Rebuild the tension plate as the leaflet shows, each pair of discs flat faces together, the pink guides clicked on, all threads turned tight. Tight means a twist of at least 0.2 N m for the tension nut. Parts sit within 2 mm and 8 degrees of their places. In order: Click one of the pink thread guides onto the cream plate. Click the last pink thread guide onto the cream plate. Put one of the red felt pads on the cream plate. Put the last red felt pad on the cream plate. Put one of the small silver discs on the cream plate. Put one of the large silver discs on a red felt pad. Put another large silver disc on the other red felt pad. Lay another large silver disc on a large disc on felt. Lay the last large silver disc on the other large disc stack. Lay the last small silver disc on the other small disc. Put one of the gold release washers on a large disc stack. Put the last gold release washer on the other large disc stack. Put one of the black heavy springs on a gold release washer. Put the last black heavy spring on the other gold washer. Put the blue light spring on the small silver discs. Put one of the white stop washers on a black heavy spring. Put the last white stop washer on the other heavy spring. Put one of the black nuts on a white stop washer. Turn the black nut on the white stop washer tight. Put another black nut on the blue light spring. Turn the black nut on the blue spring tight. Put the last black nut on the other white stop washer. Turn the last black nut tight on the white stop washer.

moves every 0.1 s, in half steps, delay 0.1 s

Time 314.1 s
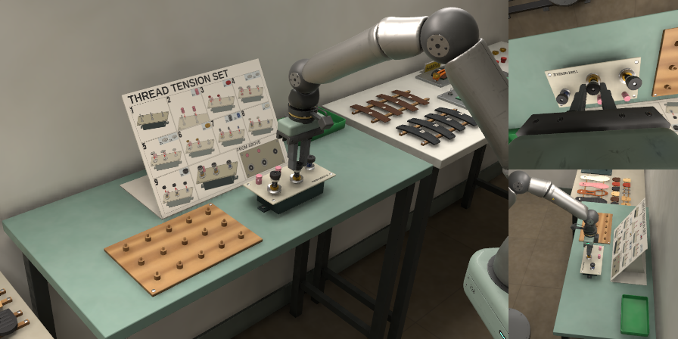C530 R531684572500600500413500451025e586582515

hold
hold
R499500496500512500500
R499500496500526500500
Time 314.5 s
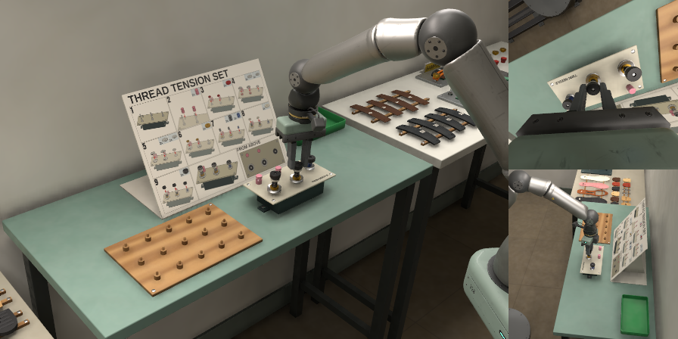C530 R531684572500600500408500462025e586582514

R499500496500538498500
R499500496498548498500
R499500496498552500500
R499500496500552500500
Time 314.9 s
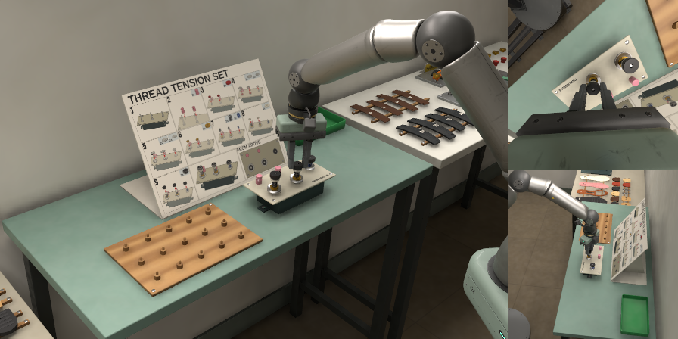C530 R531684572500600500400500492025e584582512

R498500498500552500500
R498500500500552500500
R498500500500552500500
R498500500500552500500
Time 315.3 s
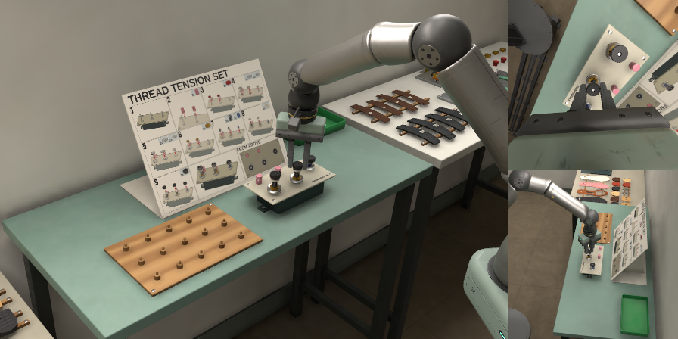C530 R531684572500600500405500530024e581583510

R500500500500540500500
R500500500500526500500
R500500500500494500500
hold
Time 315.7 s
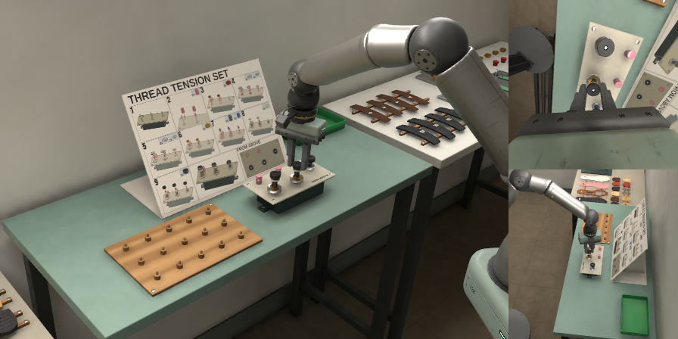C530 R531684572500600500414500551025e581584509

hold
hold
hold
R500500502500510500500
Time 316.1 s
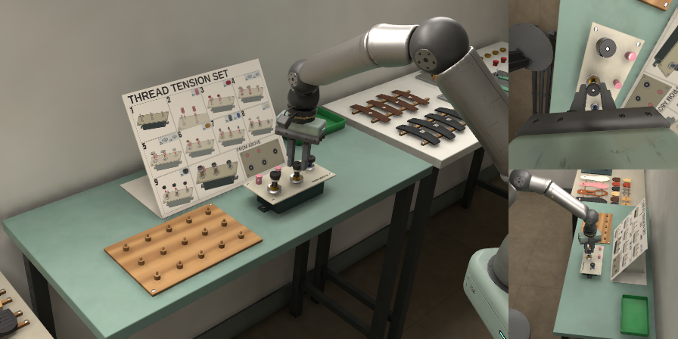C530 R531684572500600500412500547024e581584509

R500500502500524500500
R500500502500536500500
R500500500500490500500
R500500498
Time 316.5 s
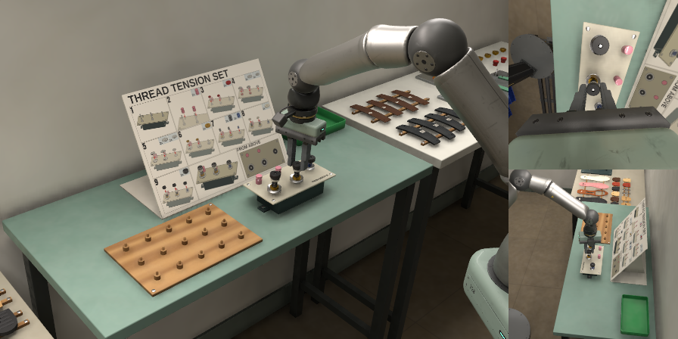C530 R531684572500600500415500553025e580584508

hold
hold
hold
R500500500500512500500
R500500500500528500500
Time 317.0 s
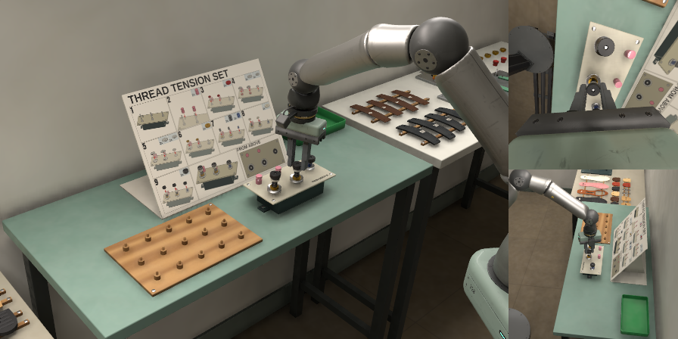C530 R531684572500600500414500550025e580584508

R500500500500544500500
R500500500500552500500
R500500500500556500500
R500500500500556500500
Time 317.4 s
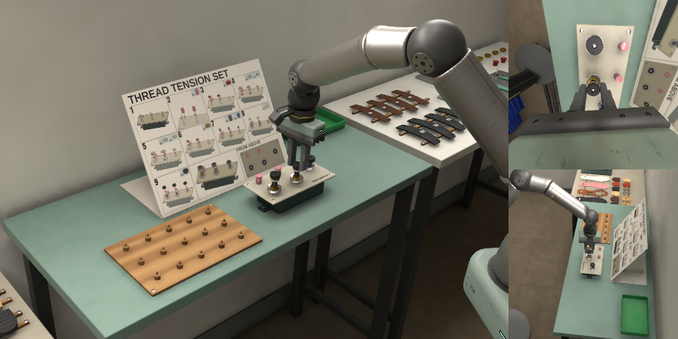C530 R531684572500600500434500575025e578585506

R500500500500546500500
R500500500500536500510
R502500500500522498500
hold
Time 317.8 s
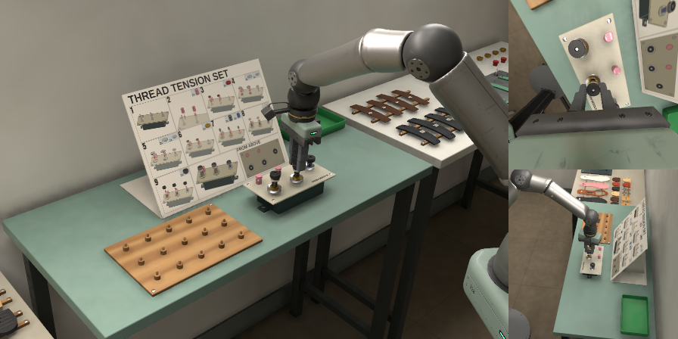C530 R531683572500600500460500592035e577586505

R500500500500502500500
R500500500
hold
hold
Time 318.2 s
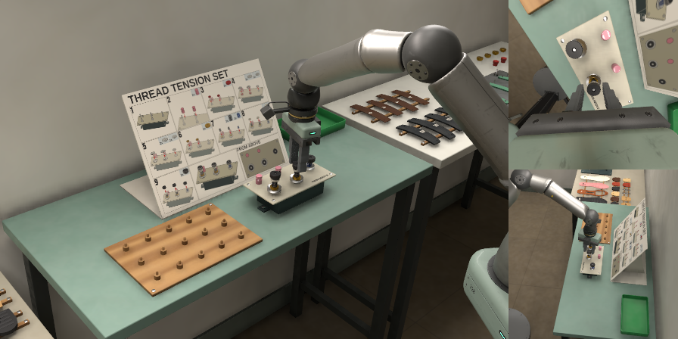C530 R531684572500600499462501592035e577586504

R500482500
R500462500
R503448493502492498500
R506444487503482495513
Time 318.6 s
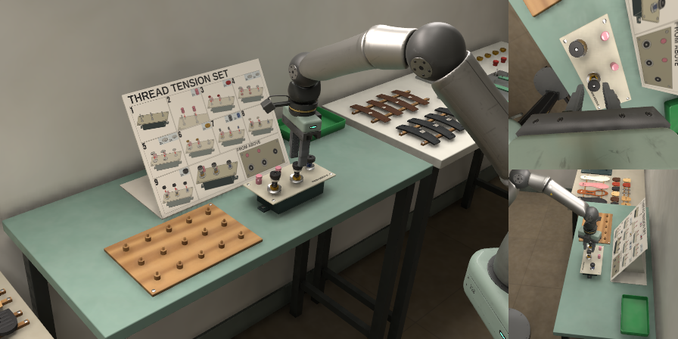C530 R531677571501600500460500591035e579583503

R511456471504466491500
R517472460508450488510
R520482453510444486500
R520482453512442488510
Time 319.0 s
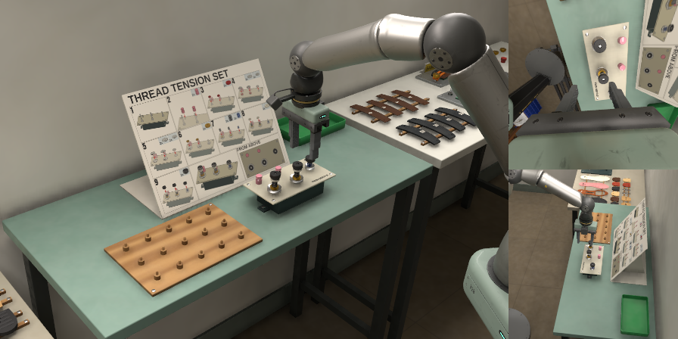C530 R535669563508599507432500573058e585577496

R520482453512442490500
R522482453514442489511
R522482453515442491500
R520482453515442493510
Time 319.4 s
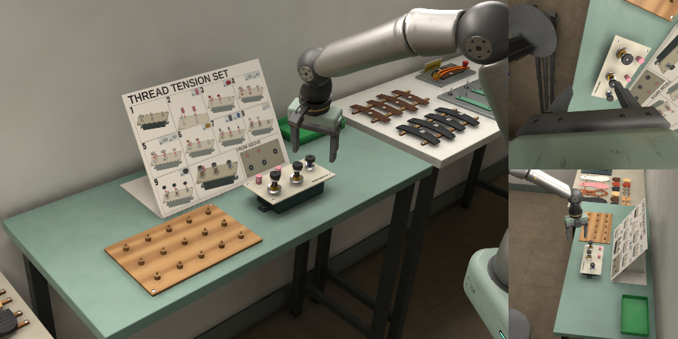C530 R539665553508597522407500536079e596569487

R520482453515444495500
R518484456516448497510
R514488467512458500500
R510492478508470500511
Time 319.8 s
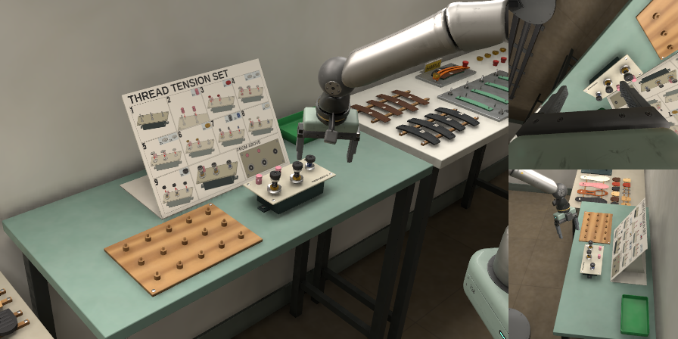C530 R543662545501594533400500500099e608564484

R506496487506484499500
R504498491502492500500
R501498496500496500500
hold
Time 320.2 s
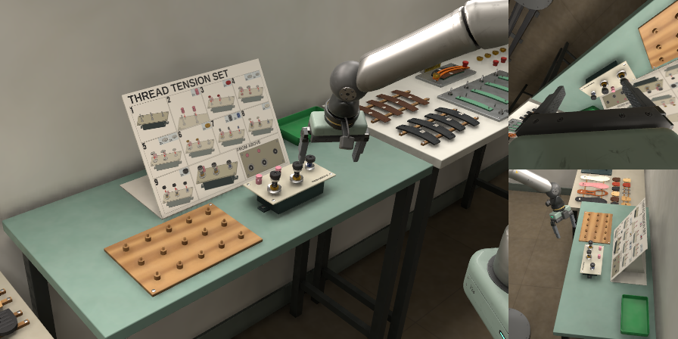C530 R544661542496593536401500488110e616561484

hold
hold
hold
hold
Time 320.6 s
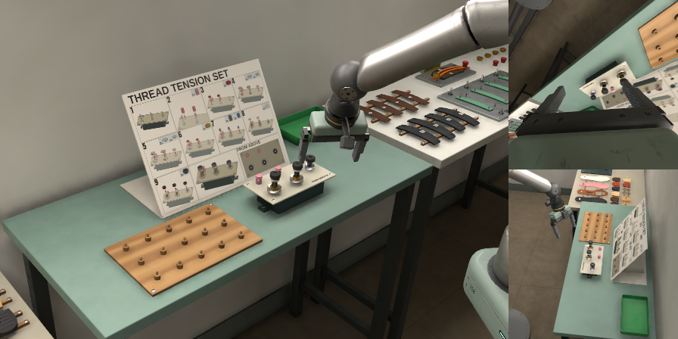C530 R544661542496593536401501488110e616561484

hold
hold
hold
hold
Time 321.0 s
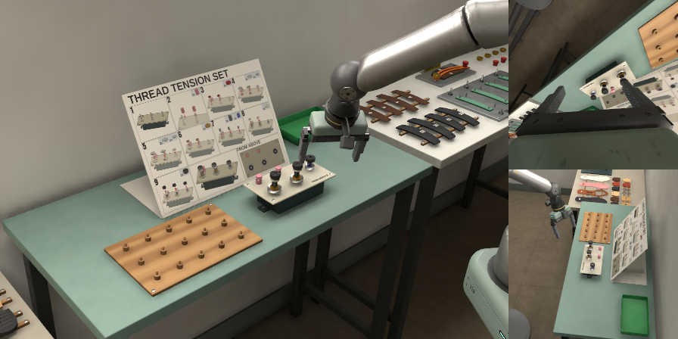C530 R544661542496593536401501488110e616561484

done
